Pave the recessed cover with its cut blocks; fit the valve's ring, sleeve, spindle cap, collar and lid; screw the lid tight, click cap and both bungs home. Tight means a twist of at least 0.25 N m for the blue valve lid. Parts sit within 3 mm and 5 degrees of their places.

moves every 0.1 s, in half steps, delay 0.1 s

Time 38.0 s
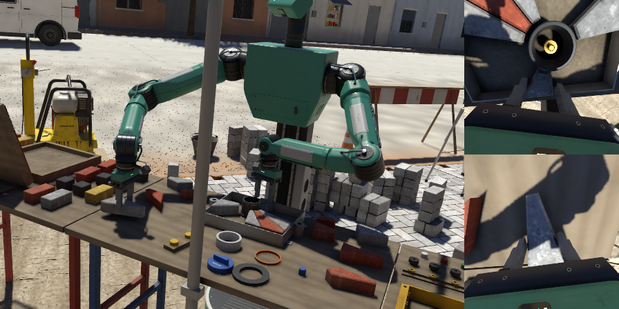C518 R421677630500600500464500407056e418600721 L545676664500600500426500568052e620613610

R527420502500492500500 L585474466500524500500e589444478
R549442505500482500500 L607484456500534500511e615432486
R582462508501464502500 L614492451500540500500e630430499
R607472512501446502500 L614496451500544500500e631426513
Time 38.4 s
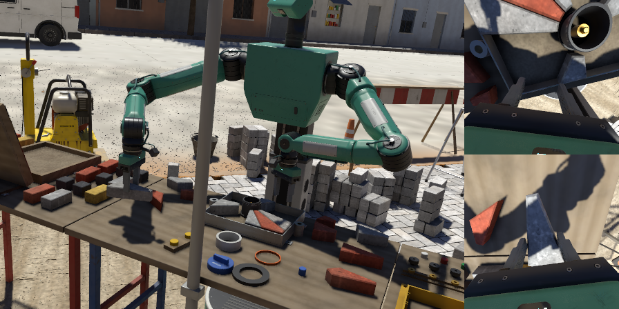C518 R428663631500600500474500403056e415595723 L565671656500600500442500581063e639602607

R619482515500432500500 L615498453499548498500
R621486516500426500500 L615500453499552498500
R618490516500422500500 L613500454500552497500
R615490513500420500500 L612498452500552497500
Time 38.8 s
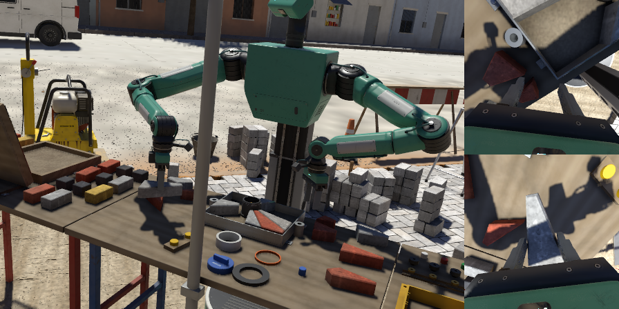C518 R454660634499600500526500403056e416595721 L590671645500600500476500597063e669586613

R615490513502416499500 L615500453500552500500
R609490515502416499500e521500451 L615500453500552500500
R604490514500418500500e521496449 L615500453499550498500
R602492512500418500500 L613502454499546498500
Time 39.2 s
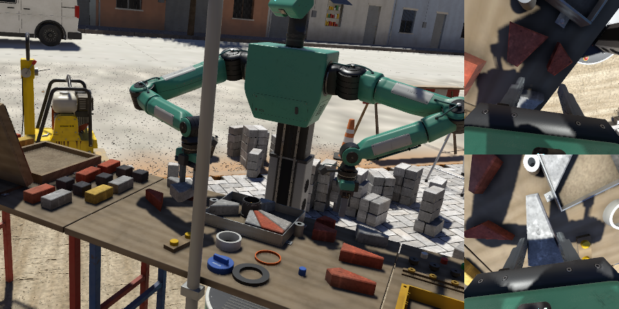C518 R478659637500600500579500439056e420596712 L615671634499600500515500599063e694572632

R601492514500418500500 L607508456499540498500
R601490514500418500500 L597514459499532498500
R598490513500420500500 L567522472500522500500
R601492514499418498500 L536524485500512500500
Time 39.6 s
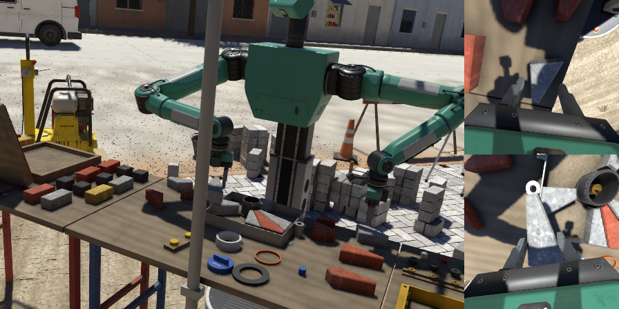C518 R501658639499600500600501497056e427596699 L637673624499600500540500592063e708564651

R605492516500416497500 L514516495
R605490516500418500500 L503504500
R609488515500418500500 L500498503499500498500
R613490517499420498500e576490427
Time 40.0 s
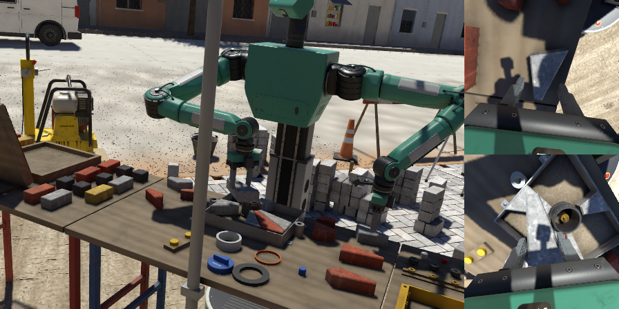C518 R524657642499600500582501558056e438596685 L640677623500600500543500590063e708564652

R616490517499422498500e584488429
R618490516500426500500
R615498516500434500500
R601508514499446498500
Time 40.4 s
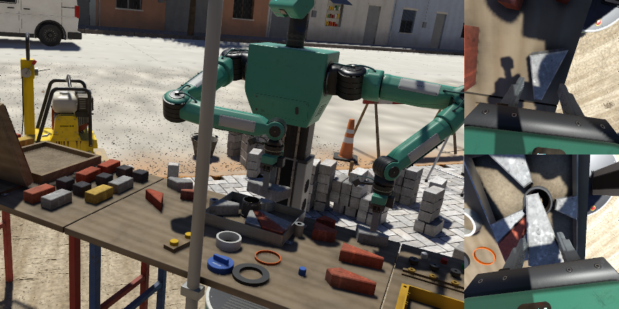C518 R550657646499600500536500593056e457594669 L640677623500600500543500590063e708564652

R570524512500464497500
R539536508500482497500
R512542506499494498500
R501538504
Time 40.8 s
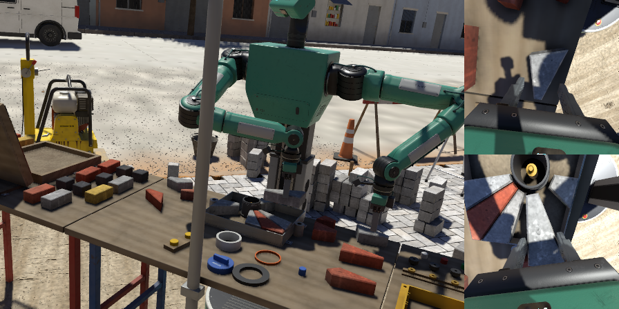C518 R564664647500600500513500599056e471597663 L640677623500600500543500590063e708564652

R498520504
R500502503 L500498503
hold
hold
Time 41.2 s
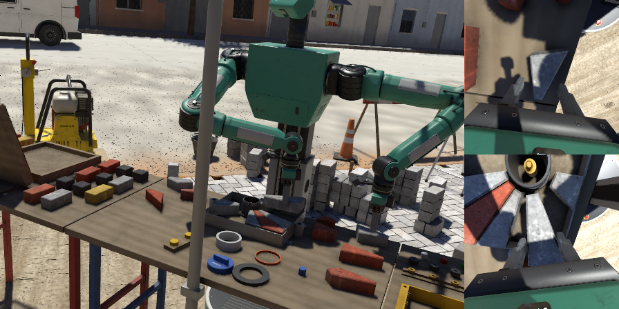C518 R564668647500600500513500599056e472600664 L640677623500600500543500590063e708564652

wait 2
R497496502 L496498505
R495496504 L495498504
hold
L498496504
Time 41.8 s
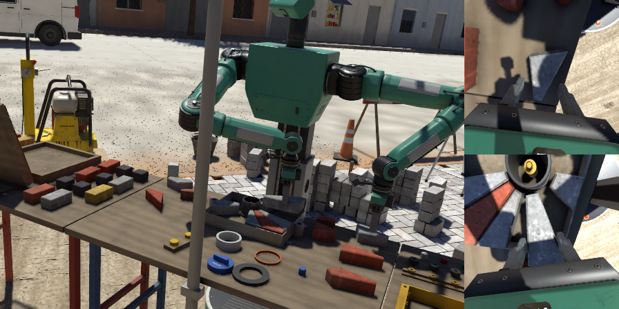C518 R563669647500600500513500599056e472600664 L640677623500600500543500590063e708564651

hold
L500498503
R500502503502500499500 L500506503
R500518503 L500522503
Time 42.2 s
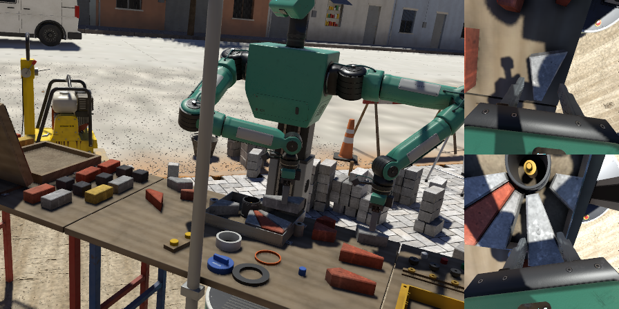C518 R563669648500600500513500599056e472600664 L640677623500600500543500590063e708564651

R501532504502500499500 L500532503
R502538503 L500530503
R502534503 L500520503
R501524504 L501508504500500500500
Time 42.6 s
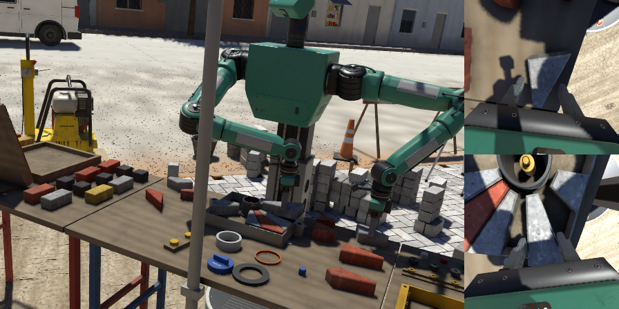C518 R564676648500600501513499599056e473604665 L640683623500600500543500590063e706566647

R501514504 L499500506500500500474
hold
hold
L498498501
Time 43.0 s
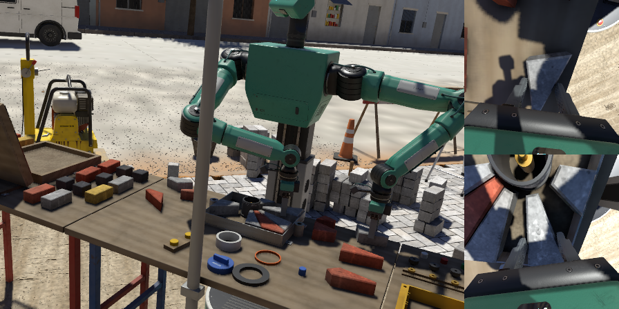C518 R564680648500600501513499599056e474606666 L640684623500600500543500590048e705566647

R500500503500500500510
R500500503500500500508
hold
hold
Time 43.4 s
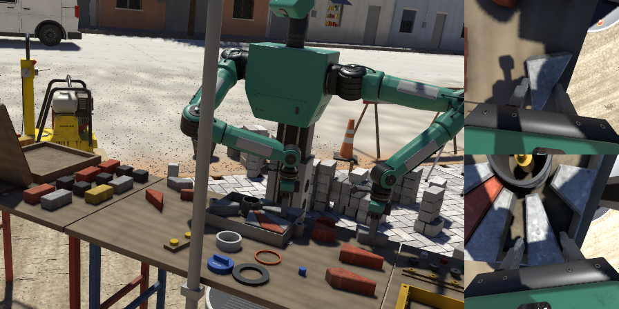C518 R564680648500600501513499599064e474606666 L640684623500600500543500590047e705566647

R497488502 L498488501
R497468502498500501500 L498466501
R486456511 L500440503
R464456525498502501500 L499418506
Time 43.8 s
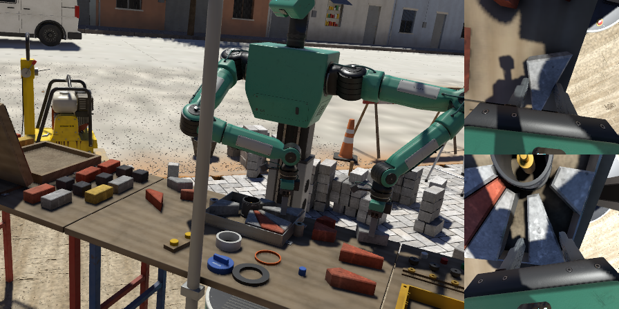C518 R564677647500600501513499599064e473604666 L640681623500600500543500590047e706566648

R436464541500506500500 L486416505500498500500
R410478556499506498500 L465436507500494500500
R393490564500508500505 L435454507500488500500
R391496565500510500500 L404468510500480500500
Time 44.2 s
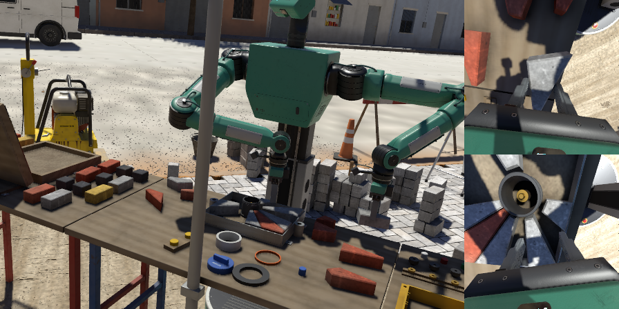C518 R551670656500600500516501599064e459600670 L637666624500600500542500591047e710562655

R391500565502510499500 L386476512500474500500e440524395
R391500565503510500500 L380482514498468501500
R391500568501510502500 L380484514498466501500
R390498571500512500500 L376488519501462502500
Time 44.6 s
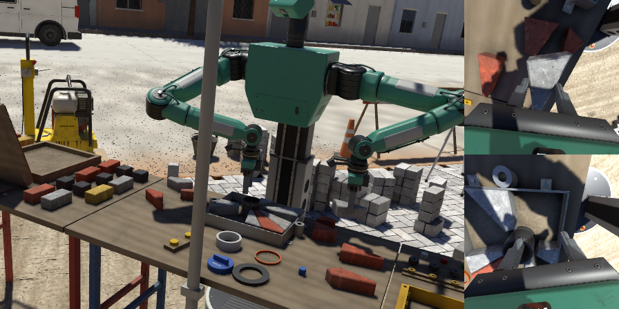C518 R526670669500600500523500597069e436596687 L614661625501600500523500597047e698567635

R391498568500512500500e414464615 L377486516501460502500e385526399
R391500568501512502500e424458621 L378486515500458503500e379524411
R391500568501510502500e432456632 L377486513498458501500e376526423
R394500566500510500500e445454642 L381488515500458500500e373528436
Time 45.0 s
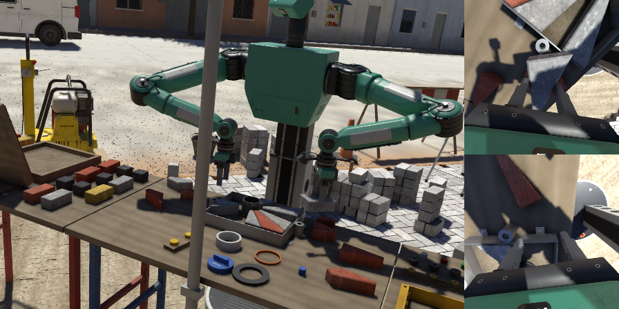C518 R502670683500600500532500595069e417589713 L586659628500600500493500600047e673573613

R391500568498510501500e455448652 L378486515500458503500e371526450
R392500567500510503500 L381486515500458503500e375524462
R396504564501510502500 L381488515500460503500e375526472
R399510562500508500500 L381488512498462501500e374524480
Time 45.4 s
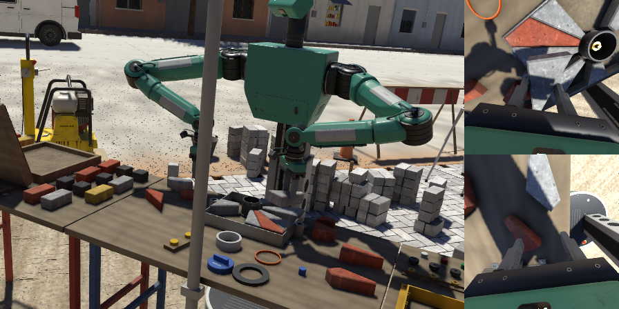C518 R477670698500600500539500592069e407578746 L559657631500600500462500593047e645579601

R416518551500506500500 L381488512500464500500e379522489
R444524535 L378488512500466503500e376518499
R473522518501502502500 L390494511500470503500e389516506
R492510506 L406506509500476503500e406516511
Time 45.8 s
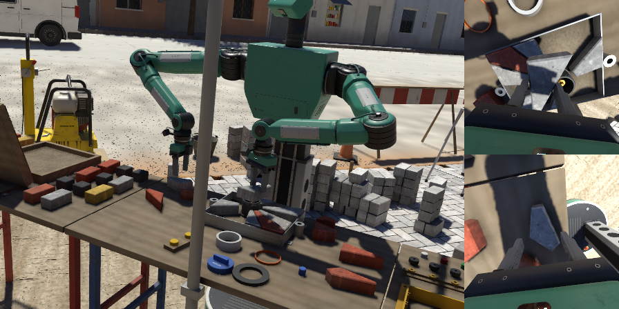C518 R459674708501600500543500590069e408571770 L532655634501600500438500579047e617584598

L430524508501482502500
L464542505
R504498502 L488552501498498501500
L502550499
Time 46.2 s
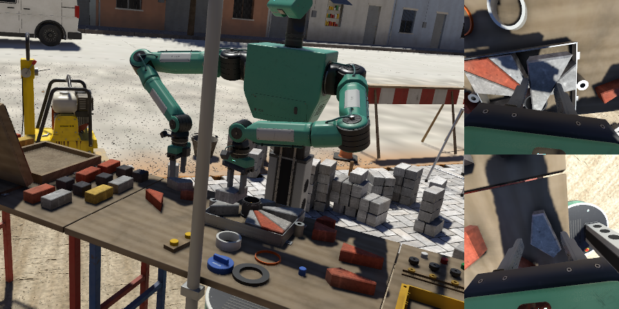C518 R457676709500600500544500590069e408571771 L516661636500600501428500570047e601589601

L504538499
R503498500 L506516501
hold
hold
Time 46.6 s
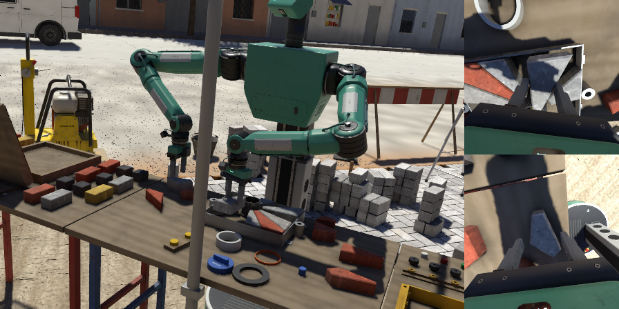C518 R458676709500600500544500590069e408571771 L515669636500600500428500569047e601594602

hold
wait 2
R507498500 L504496499
L506496498
hold
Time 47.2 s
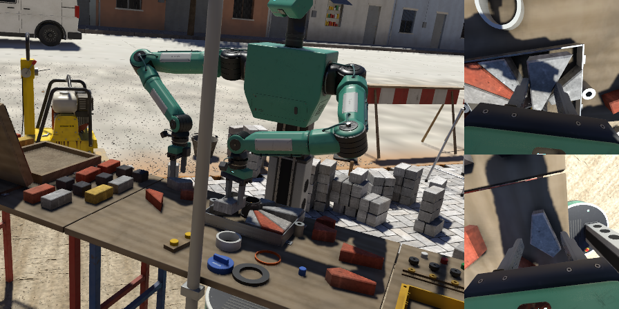C518 R458676709500600500544500590069e408572770 L516669635500600500428500570047e601594602

hold
R503502500 L502498503
R503514500 L502512503
R501528502 L503528500
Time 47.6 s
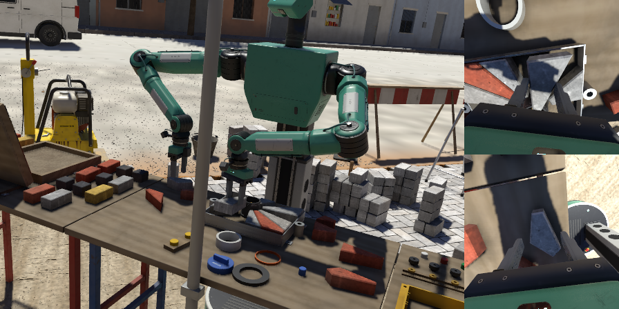C518 R458676709500600500544500590069e408572770 L516669635500600500428500570047e601594602

R501530502 L502540499500500500500
R501524502 L502540499
R502512503 L502530499
R502504503500500500474 L503518500500500500500
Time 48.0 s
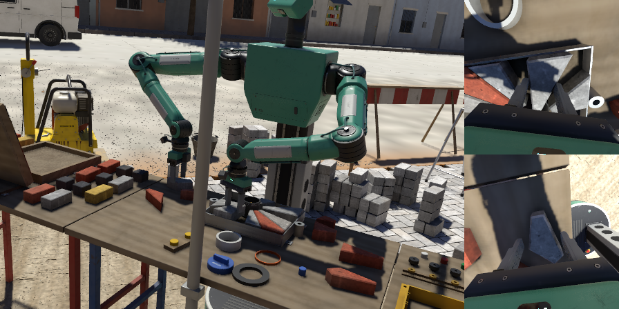C518 R458682709500600500544500590069e408574767 L516677635501600500428500570047e601598604

L503506500
hold
hold
L504498502500500500510
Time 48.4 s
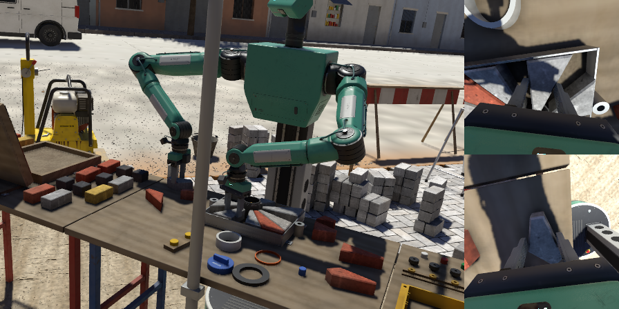C518 R458683709500600500544500590054e408575766 L516681635501600500428500569047e600600605

L504498502500500500508
hold
hold
R503494500 L503496500
R503474500 L503480500498500501500
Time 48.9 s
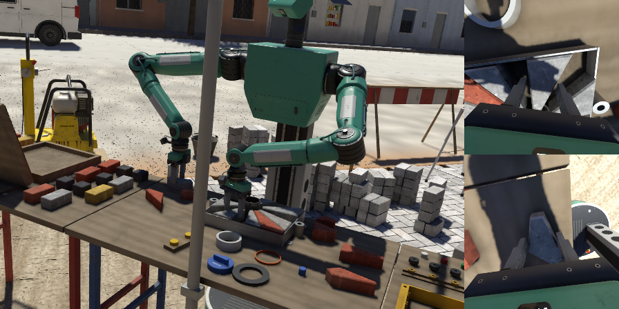C518 R458683709500600500544500590054e408575766 L516681635501600500428500569055e600600605

R503450500 L506462498500498503500
R504430502 L527456489500494503500
R509418498498498501500 L551462478500486500500
R526432488500488500500 L579474465500470500500e576478485
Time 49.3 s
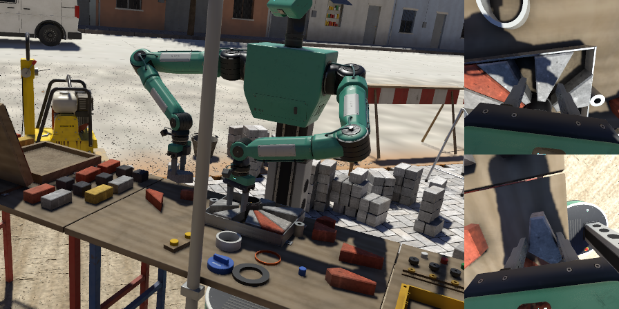C518 R458672709500600500544500590054e408571772 L520673633500600500426500567055e604596603

R546452475500474500500 L600482454500458500500
R568470461500450500500e486508405 L611492448500448500500
R585482453500428500500e486516372 L611498448500442500500
R585490453500418500500e495518361 L611498448500438500500
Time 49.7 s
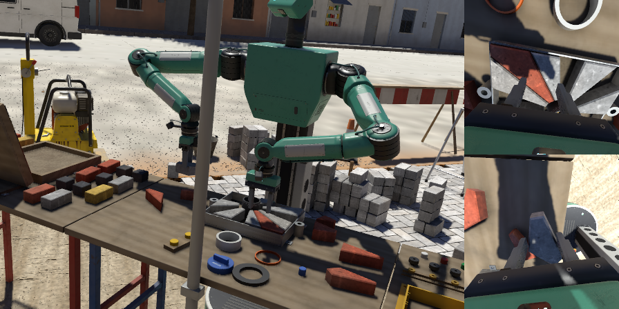C518 R469663703500600500516500599054e407570764 L541671623500600500408500538055e626593601

R581494458500416500500 L612498450500436500500
R577494462500416500500 L612498452500434500500
R573496464499416498500 L614498451500432500500e607478534
R571496464499418498500 L611500451500432500500e599474538
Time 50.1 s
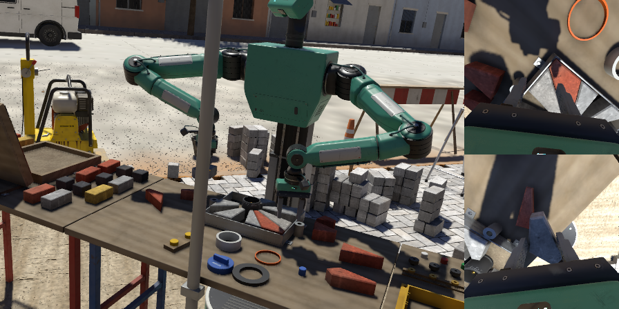C518 R487662693499600500454500589054e408575734 L565670611500600500401500489055e652590606

R571496464500418500500 L610498449500432500500e593476543
R569498462500416500500 L610498449500434500500e587474545
R569498462500418500500 L609500452500436500500e577472545
R574498461500418500500 L609500452500440500500
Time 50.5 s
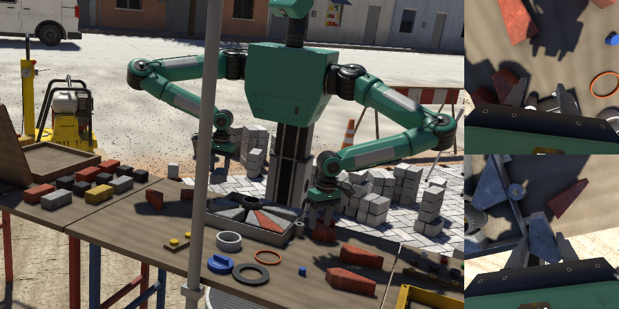C518 R502663685500600500410500543054e416574708 L589671600500600500419500441055e674584616

R578500461499418498500 L608502450500444500500
R580506457499420498500e583482394 L605508453500452500500
R579512458500428500500e586488405 L591516461499462498500
R559518468500450500500 L564522472499474498500
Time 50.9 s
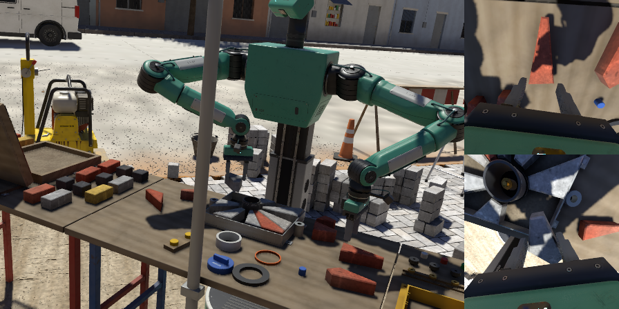C518 R520664675500600500401500483054e432572683 L613672589499600500448500414055e688578626

R532520483499476498500 L533524485500488500500
R512514496499490498500 L512514496
hold
L498496504499500498500
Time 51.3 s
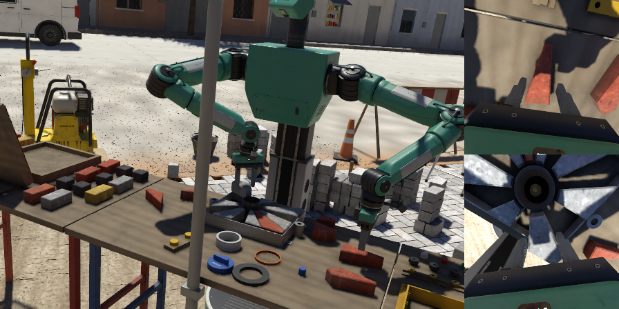C518 R527668671500600500406500466054e442574674 L620677585500600500456500410055e691578629

hold
hold
hold
hold
